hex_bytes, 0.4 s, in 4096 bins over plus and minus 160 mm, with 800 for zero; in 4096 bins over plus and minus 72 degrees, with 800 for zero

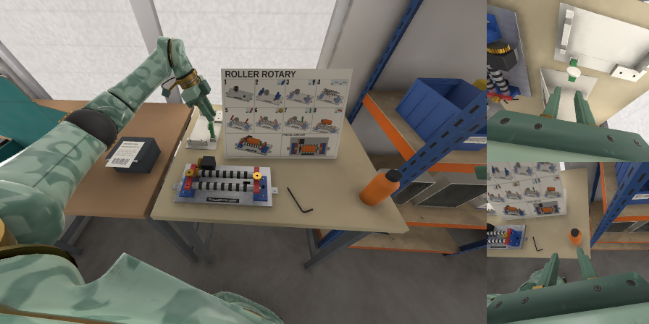R 382 202 157, -9 82 57, 99 -1 16, 34. L -116 360 531, 39 92 -4, 7 1 100, 26. Base. Head 20 49. Camera 487, 0 76 65, 100 0 0

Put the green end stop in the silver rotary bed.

7F98057F98048027FDB0382980D8577FE8017EFC36800800800800800
